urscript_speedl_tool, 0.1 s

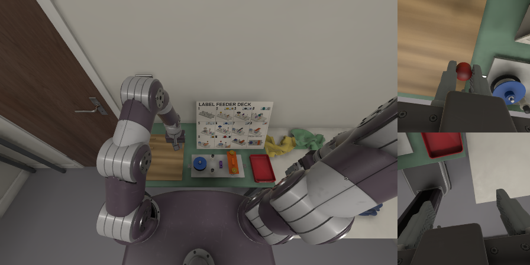R 406 575 202, 0 100 0, 100 0 0, 94. L -117 729 417, 1 100 0, 100 -1 0, 23. Base. Head 0 55. Camera 1686, 0 82 57, 100 0 0

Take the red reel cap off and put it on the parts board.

speedl(in_tool([0.000, 0.000, 0.000, 0.00, 0.00, 0.00]), a=5) # right
rq_move(0) # right
speedl(in_tool([0.025, -0.035, 0.128, 0.00, 0.00, 0.00]), a=5) # left
rq_move(255) # left
set_base([0.000, 0.000, 0.00])
set_head([0.00, 0.00])
